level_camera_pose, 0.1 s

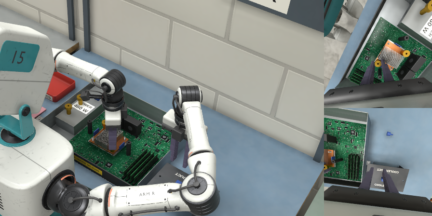R 137 1165 1077, 0 100 0, 83 0 -56, 34. L -80 1210 1181, 0 100 0, -9 0 100, 24. Base. Camera 1265, 5 66 75, 100 -7 0
R534791519500600500583500444034 L480803545500600500491500600024 B500500500

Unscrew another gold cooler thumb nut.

L480803545500600500479500598000
